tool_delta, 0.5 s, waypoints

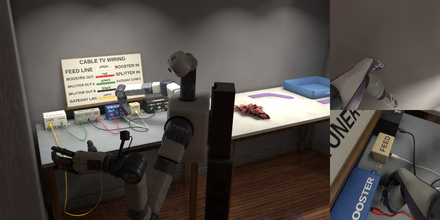R -315 818 2027, -56 81 16, 81 50 30, 1, tips 16 35 106, 18 57 108, 7 45 63, -10 43 56, -22 42 51. L -295 464 884, -63 -1 78, 77 9 63, 96, tips 15 12 123, 21 -106 124, 4 -106 125, -13 -107 122, -28 -104 102. Base. Camera 849, 0 36 93, 100 0 0

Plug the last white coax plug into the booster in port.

R509500504500500500499t504519489i504481487m500500500r500500500l501500501 L500500501500500500500 B500500500
